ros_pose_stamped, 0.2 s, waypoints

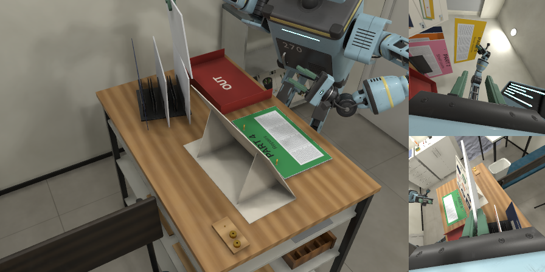R 638 -289 460, 38 59 -71, 78 -62 -10, 5. L 478 128 263, 25 -88 40, -42 28 87, 40. Base. Camera 1614 572 1020, -60 -45 -66, -60 80 0
right_pose: {position: {x: 0.6385, y: -0.2889, z: 0.4600}, orientation: {x: -0.842, y: -0.383, z: -0.319, w: 0.207}}
right_gripper: {position: 0.0048}
left_pose: {position: {x: 0.4783, y: 0.1281, z: 0.2625}, orientation: {x: 0.547, y: -0.014, z: 0.251, w: 0.798}}
left_gripper: {position: 0.0402}
base: {forward: 0.0000, left: 0.0000, turn_left: 0.000}

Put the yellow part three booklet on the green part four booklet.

right_pose: {position: {x: 0.6202, y: -0.2390, z: 0.4720}, orientation: {x: -0.833, y: -0.358, z: -0.316, w: 0.278}}
right_gripper: {position: 0.0000}
left_pose: {position: {x: 0.4660, y: 0.1217, z: 0.2787}, orientation: {x: 0.520, y: -0.071, z: 0.300, w: 0.796}}
